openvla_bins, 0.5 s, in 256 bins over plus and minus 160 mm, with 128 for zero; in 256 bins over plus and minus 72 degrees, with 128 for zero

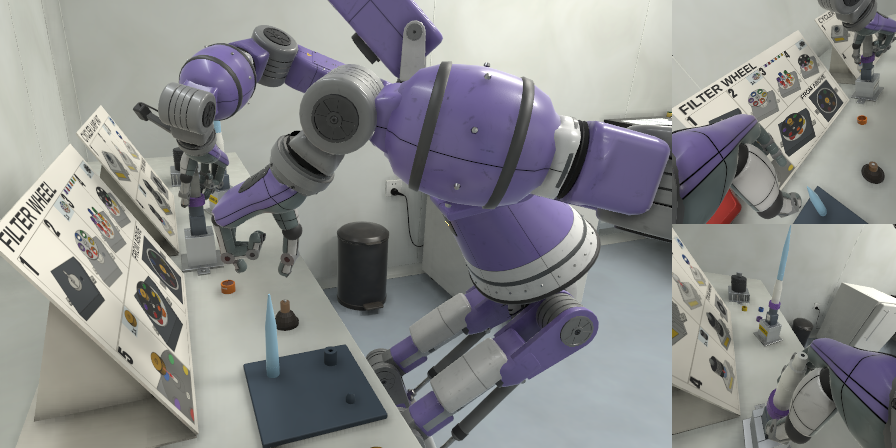R -273 -55 932, -31 85 42, 31 -33 89, 44, tips 15 17 125, 24 76 125, 6 76 125, -10 40 66. L -87 47 565, 3 85 53, 99 7 -16, 23, tips 15 -21 124, 15 -73 125, 6 -43 74, -10 -40 66. Base. Camera 423, 0 -93 -36

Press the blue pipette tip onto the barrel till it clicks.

131 66 106 129 109 121 118 128 128 128 128 128 128 128 128 128 128 128 128 129 166 151 128 128 128 32 128 121 127 128 134 127 128 129 127 128 128 128 128 128 128
